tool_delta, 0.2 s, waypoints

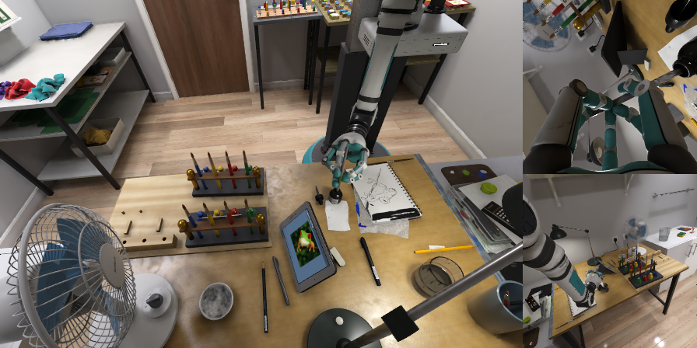R 177 527 423, -45 17 -87, 89 0 -46, 7, tips 0 -7 131, 28 -4 148, 6 12 134, -7 12 134, -29 -6 149. Base. Camera 668, -5 76 65, 100 7 0

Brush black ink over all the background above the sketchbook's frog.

R499500500500500500493t500500500i498505498m498494497r503495496l503507498 B500500500
